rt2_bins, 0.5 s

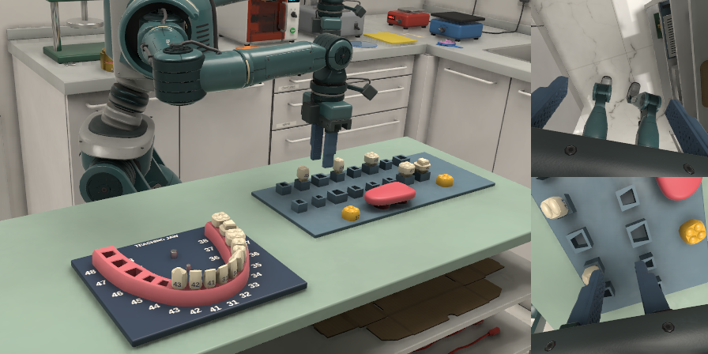R 373 -411 90, 0 -1 -100, 38 -92 1, 35. L 454 112 159, 0 0 -100, 0 -100 0, 110. Base. Camera 156 -1611 560, 8 92 -39, 100 -7 5

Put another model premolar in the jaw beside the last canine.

0 167 186 118 129 128 153 174 128 128 128 128 128 128 0 128 128 128
